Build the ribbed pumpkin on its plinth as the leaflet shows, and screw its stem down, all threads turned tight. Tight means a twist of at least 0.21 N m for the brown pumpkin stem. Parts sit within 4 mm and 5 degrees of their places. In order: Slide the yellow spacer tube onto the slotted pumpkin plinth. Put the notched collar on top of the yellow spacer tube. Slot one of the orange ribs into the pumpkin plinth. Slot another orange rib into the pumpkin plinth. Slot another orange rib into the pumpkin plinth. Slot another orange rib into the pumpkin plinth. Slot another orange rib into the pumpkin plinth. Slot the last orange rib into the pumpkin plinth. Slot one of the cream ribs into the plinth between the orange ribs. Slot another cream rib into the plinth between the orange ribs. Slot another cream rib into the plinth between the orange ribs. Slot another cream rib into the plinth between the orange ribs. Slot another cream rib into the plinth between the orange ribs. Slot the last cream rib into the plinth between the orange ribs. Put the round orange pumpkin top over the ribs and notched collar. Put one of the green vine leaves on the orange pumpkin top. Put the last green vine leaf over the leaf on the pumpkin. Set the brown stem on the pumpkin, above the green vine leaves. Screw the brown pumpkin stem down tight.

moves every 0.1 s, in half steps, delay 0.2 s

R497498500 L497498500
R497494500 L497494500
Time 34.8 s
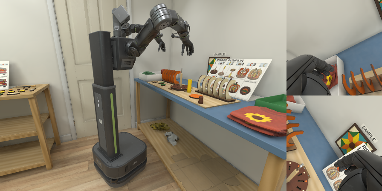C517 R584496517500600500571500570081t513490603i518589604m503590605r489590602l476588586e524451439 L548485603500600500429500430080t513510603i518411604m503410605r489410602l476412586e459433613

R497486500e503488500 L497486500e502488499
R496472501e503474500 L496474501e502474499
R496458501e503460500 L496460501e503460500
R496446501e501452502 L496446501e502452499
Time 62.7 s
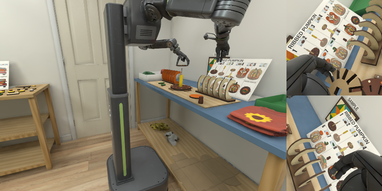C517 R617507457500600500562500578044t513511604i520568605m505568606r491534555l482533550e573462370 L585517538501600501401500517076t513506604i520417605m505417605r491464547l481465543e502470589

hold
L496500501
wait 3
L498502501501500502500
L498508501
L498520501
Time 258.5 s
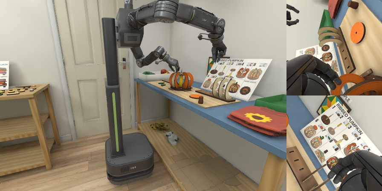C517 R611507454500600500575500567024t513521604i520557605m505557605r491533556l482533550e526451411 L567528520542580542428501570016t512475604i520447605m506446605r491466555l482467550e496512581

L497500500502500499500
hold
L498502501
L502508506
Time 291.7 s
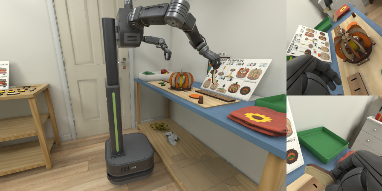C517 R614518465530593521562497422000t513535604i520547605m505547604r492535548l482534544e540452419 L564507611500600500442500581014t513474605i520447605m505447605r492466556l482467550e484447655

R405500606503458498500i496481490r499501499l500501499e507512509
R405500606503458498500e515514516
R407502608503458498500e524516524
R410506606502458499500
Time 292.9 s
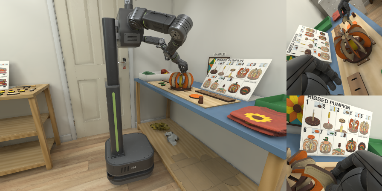C517 R579529514514591538597495477000t513534604i520546605m505547604r491536547l482535543e548465431 L564507611500600500442500581014t513474605i520447605m505447605r492466556l482467550e484447655

hold
hold
R499508511501502502500e513502517
R500520523503504500500e518516529
R501528527503506500500
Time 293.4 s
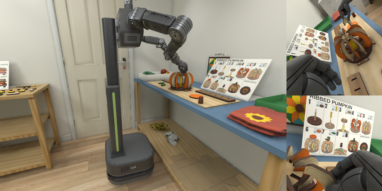C517 R579530514514591539597495478000t513534604i520546605m505547604r491536547l482535543e548466431 L564507611500600500442500581014t513474605i520447605m505447605r492466556l482467550e484447655

R500528523
R498518514
R499508506
R498502501
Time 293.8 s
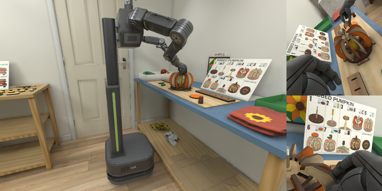C517 R580535518514591540597496475000t513534604i520546605m505547604r491536547l482535543e551470436 L564507611500600500442500581014t513474605i520447605m505447605r492466556l482467550e484447655

hold
hold
R499500498
R499504498
R498510497
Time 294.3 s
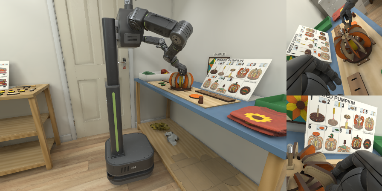C517 R580536519514591540597496475000t513534604i520546605m505547604r491536547l482535543e551471437 L564507611500600500442500581014t513474605i520447605m505447605r492466556l482467550e484447655

R498516497
hold
R499506498
hold
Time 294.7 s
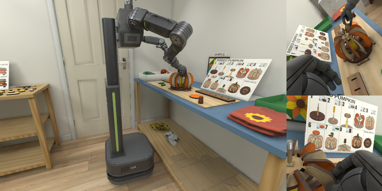C517 R580538519514591540597496475000t513534604i520546605m505547604r491536547l482535543e551471437 L564507611500600500442500581014t513474605i520447605m505447605r492466556l482467550e484447655

hold
R500500500
R500496500
R503496500500500503500
R504496499501500504500
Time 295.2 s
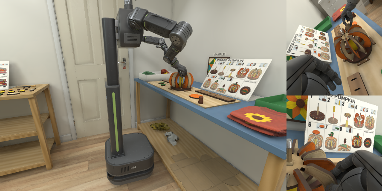C517 R580538519514591540597496475000t513534604i520546605m505547604r491536547l482535543e551472437 L564507611500600500442500581014t513474605i520447605m505447605r492466556l482467550e484447655

R502500499
R498504497500500500500t504533480
R496504498
hold
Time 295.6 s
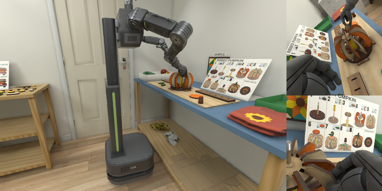C517 R580538519513591540597498475000t512534604i520546605m505547604r491536547l482535543e551471437 L564507611500600500442500581014t513474605i520447605m505447605r492466556l482467550e484447655

hold
hold
R500500503496500501500
R499502508491500502500
R500502510488500501500
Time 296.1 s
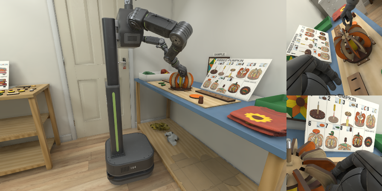C517 R580538519513591540597497475000t512534604i520546605m505547604r491536547l482535543e551471437 L564507611500600500442500581014t513474605i520447605m505447605r492466556l482467550e484447655

R500504513488500501500t503526486i497485493m499487492
R501504507t501509497i499495498m500495498
R498504504t500499500i499501500m501500500
Ri497502500m501501500
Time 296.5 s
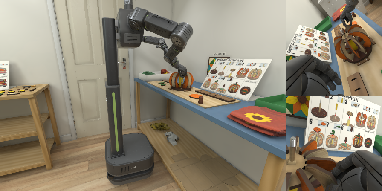C517 R581539520512593534597497475000t512534604i521546605m505547604r491536547l482535543e553472441 L564507611500600500442500581014t513474605i520447605m505447605r492466556l482467550e484447655

Rt500499500i499502500m500502500
Rt500499500i500502500m500502500
Rt500494500i500505500m500505500r500499501l500499501
R499500498i499504500m500505500r500498503
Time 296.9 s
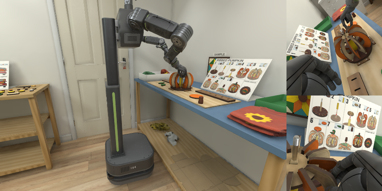C517 R580540521512594533597497475004t512532604i521548605m505549605r491536547l482535543e553473442 L564507611500600500442500581014t513474605i520447605m505447605r492466556l482467550e484447655

R499498498m500503500r500499505l501498504
R497484492m500500501l500499503e504486495
R496468485m500499500r500500502l501499505
R499444473498496501500t501500500m500499500r500501503
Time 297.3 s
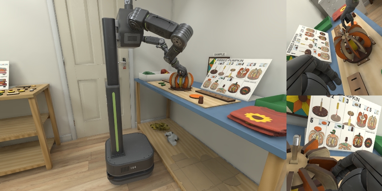C517 R581540521512594533597497475014t512527604i520553605m505554605r491534549l482534544e553473442 L564507611500600500442500581014t513474605i520447605m505447605r492466556l482467550e484447655

R507424459494490502500l501499503
R521408443488482504500r500500502
R535404427484476505500r500500501l500500501
R546404416481470505500e454412424
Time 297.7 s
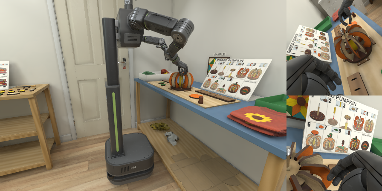C517 R581531517510594532597497477014t513526604i520553605m505553605r491535553l482533549e552467436 L564507611500600500442500581014t513474605i520447605m505447605r492466556l482467550e484447655

R551410410480466503500r500500501e445420429
R554422403477464503500e440432435
R556440396476462501500r500499501
R559460393473460498500
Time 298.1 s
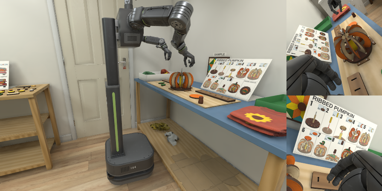C517 R588515502503597522600498495014t513526604i520553605m505553605r491535554l482533550e545452423 L564507611500600500442500581014t513474605i520447605m505447605r492466556l482467550e484447655

R557478397475462497500
R546490416479468496500
R530496441485478497500
R515498468490488497500
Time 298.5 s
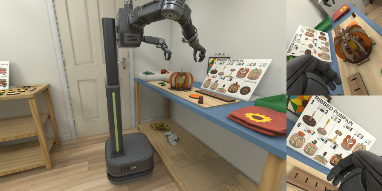C517 R598507484499600507598499518014t513526604i520553605m505553605r491534555l482533550e534445414 L564507611500600500442500581014t513474605i520447605m505447605r492466556l482467550e484447655

hold
hold
hold
B500499500
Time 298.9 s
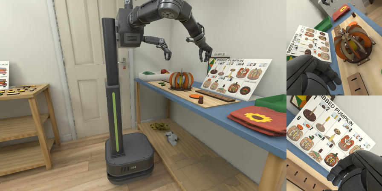C517 R602507475500600500596500528014t513526604i520553605m505553605r491534555l482533550e531445413 L564507611500600500442500581014t513474605i520447605m505447605r492466556l482467550e484447655

B500492503
B500478508
B499464513
B499455516
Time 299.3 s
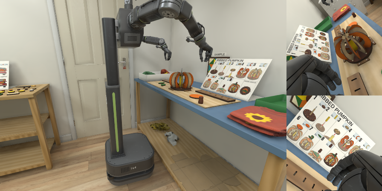C517 R603506475500600499596500529014t513526604i520553605m505553605r491534555l482533550e532445412 L564507610500600500441500581014t513474605i520447605m505447605r492466556l482467550e484447654

R502502486 B499452517
B500455517
B500463514
B500476509
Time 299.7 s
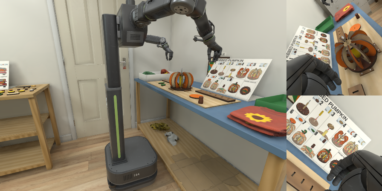C517 R611507461500600500594500533014t513526604i520553605m505553605r491534555l482533550e542445397 L566506594500600501437499578014t513474605i520447605m505447605r492466556l482467550e484447637

B500490504
hold
hold
hold
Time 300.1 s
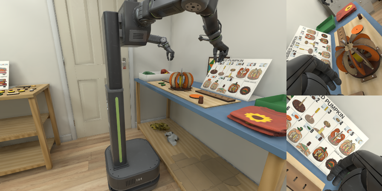C517 R615507457500600500593500536014t513526604i520553605m505553605r491534555l482533550e550445389 L567507589500600500435500576014t513474605i520447605m505447605r492466556l482467550e483447627

hold
hold
hold
hold
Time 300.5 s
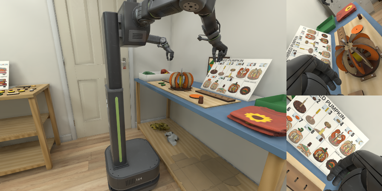C517 R615506457500600500593500536014t513526604i520553605m505553605r491534555l482533550e549445389 L566507589500600500435500576014t513474605i520447605m505447605r492466556l482467550e483447627

hold
hold
Lt500505501i500494502m500503498
Lt500516502i498482503m499513486
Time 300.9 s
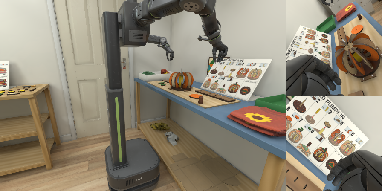C517 R615506457500600500593500536014t513526604i520553605m505553605r491534555l482533550e549445389 L566507589500600500435500576014t513474605i520447605m505447605r492466556l482467550e483447627

Lt500528500i497471500m499517471
Lt500531498i494471497m501512463
Lt500523497m501502473
Li496491497m501499486
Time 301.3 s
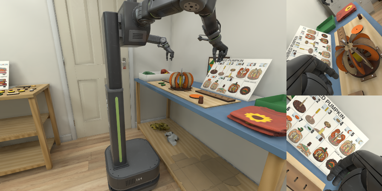C517 R615507457500600500593500536014t513526604i520553605m505553605r491534555l482533550e549445389 L566507589500600500435500576036t512493606i518425607m504463584r492466556l482467550e483447627

Lm500500495
hold
hold
Rt500495501i500506501m500496498
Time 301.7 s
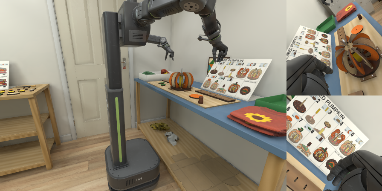C517 R615506457500600500593500536014t513526604i520553605m505553605r491534555l482533550e549445389 L566507589500600500435500576059t512510603i513414605m505463563r492466556l482467550e483447627

Rt499484502i498519502m499487486
Rt500472501i497529501m499483471
Rt500469498i494529497m500488463
Rt501477497i495519496m501497472
Ri496508497m501501486
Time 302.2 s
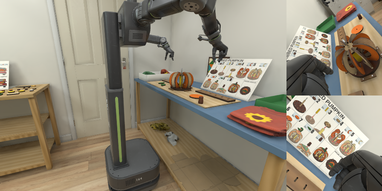C517 R615506457500600500593500536030t512512606i518570608m504540591r491534555l482533550e549445389 L566507589500600500435500576059t512511603i513414605m505464563r492466556l482467550e483447627

Rm500501495
hold
Rm500500499
Rt500501500i500499500 Lt500496501i500501500
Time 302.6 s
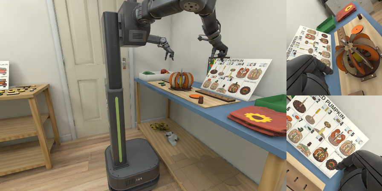C517 R615506457500600500593500536059t513490603i513585605m505537563r491534555l482533550e549445389 L566507589500600500435500576059t512511603i513414605m505464563r492466556l482467550e483447627

R494508499503500500500t500506501i500493500 L503498490500498500500t500489501i500507500
R491522502504498502500t500511501i500489500 L510498477498492501500t500484501i500511500
R484550502508494504500t500515501 L525498450495484504500t500487500
R477580503515492506500t500513500i500491499 L540500424494476505500t500488500i500509499
R471604502519490508500t500512500i500488500 L552500401492470506500t500488500i500512500
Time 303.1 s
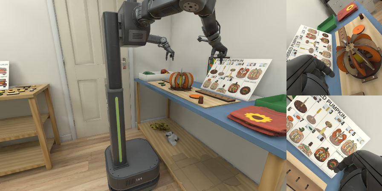C517 R614509458500600502593500536046t513497604i513576606m505537563r491534555l482533550e549445389 L567507587499600500433500574041t513498605i513424606m505464563r492466556l482467550e484447627

R467618503523488510500i500496500 L558500389492464506500t500491500i500508500m500500499r500500499e589490471
R465624504524488512500t500512499i501488499m500500499r500500499l500500499 L560498382491462507500t500501500i500501500m500499500r499500500
R464626505524488512500t500501500i500498500m500499500r500500501l501500500 L559498381489462506500t500498500i500502500
R464622505523488510500t499502500i499497500m500499500r500500501 L556506380488462504500t501491498i501512498m500500499r500500499
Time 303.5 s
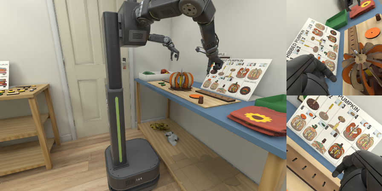C517 R609528459494599513591500542028t513511605i513566605m505537562r491534555l482533550e550448390 L577507569495600495420499560024t512486604i513435605m505464562r492466555l482467550e496446624

R466616506521488511500t500508499i500492499m500500499r500500499 L552516378488462504500t500501500i500501500m500501500r501500500
R471594505517490509500t499500500i500501500m500501500r500500499 L544530380488462501500t500498500i500502500
R480568503512492506500t500501500i500502500r500500499 L535544382488464501500t499503501i499496501m500500501e579548429
R487538503507496502500t500497501r500500501 L524558385488466501500e566562428
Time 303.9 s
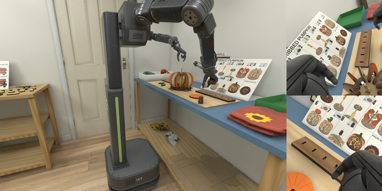C517 R603549460485595526587500549017t513518604i513559605m505536562r492534555l483533550e554456394 L587509548493599487409499541019t513484604i513439605m505464562r492466555l482467550e513447615

Rt500499500 L514572391490466500500r499500500e555576424
L505582395490468500500e541586425
L500586399490470497500e531592420
L500590402490470497500
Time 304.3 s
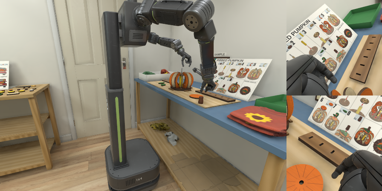C517 R602556461483594530586500551022t513516604i513563605m505537562r492534556l483533550e557460398 L591520527494598479402499521022t512485605i513437605m505464563r492466555l482467550e525457602

L500592402490470497500
L497592401492472499500
L497592401492472499500e501584393
L496588404490472497500e495576390
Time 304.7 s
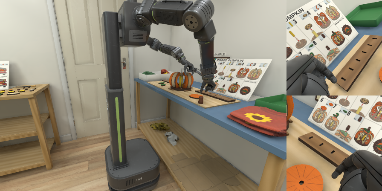C517 R602556461483594529586500551022t513516604i513563605m505537562r492534556l483533550e557460398 L592536509499596473400500503022t512485605i513437605m505464563r491466555l482467550e530473587

L497584408492472496500e486572387
L496568427493478498500e474566401
L495550448496484498500e469556421
L495530471498490497500e475538451
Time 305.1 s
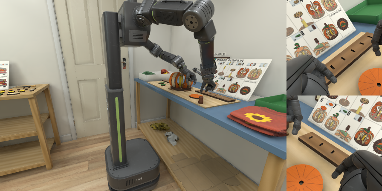C517 R602556461483594529586500551022t513516604i513563605m505537562r492534556l483533550e557460398 L592551492504595468401499487022t512485605i513437605m505464563r491466555l482467550e529487568

Le485520474
hold
hold
L498500501500500500500
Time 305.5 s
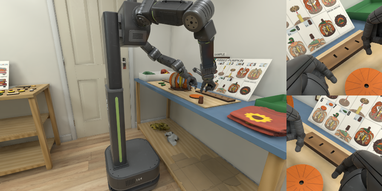C517 R602556461483594529586500551022t513516604i513563605m505537562r492534556l483533550e557460398 L592556486506594466402500481022t512485605i513437605m505464563r491466555l482467550e525495558

hold
hold
L497498502
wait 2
R495498504
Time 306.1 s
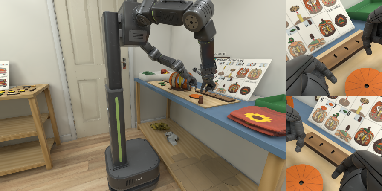C517 R602556461483594529586500551022t513516604i513563605m505537562r492534556l483533550e557460398 L592556486506594467402500481022t512485605i513437605m505464563r491466555l482467550e525495558

hold
hold
hold
R497512500 L498508501
